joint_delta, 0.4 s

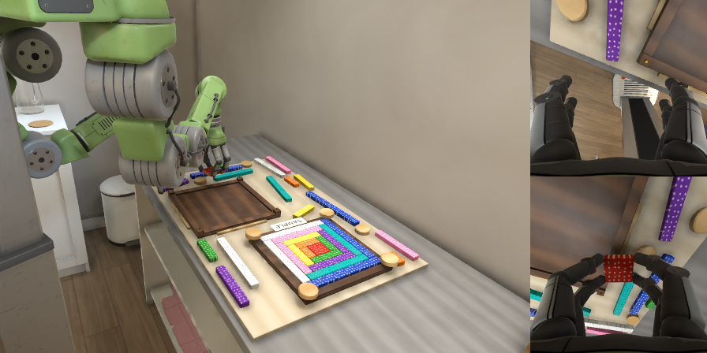R joints -33 21 46 42 126 140 69, 524 91 82, 0 0 -100, 0 100 0, 40, tips 18 -28 147, 18 28 146, -18 28 146, -18 -28 146. L joints -5 -55 83 86 117 152 -148, 348 175 73, 0 0 -100, 0 -100 0, 126, tips 18 74 147, 18 -74 147, -18 -74 147, -18 74 147. Torso joints 675. Base. Camera -272 -738 594, 72 55 -42, 62 -78 5

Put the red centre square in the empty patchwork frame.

R500499501501499501500485t500504499i500494499m500495499r500506499 L500499500501500500500500 B511492529
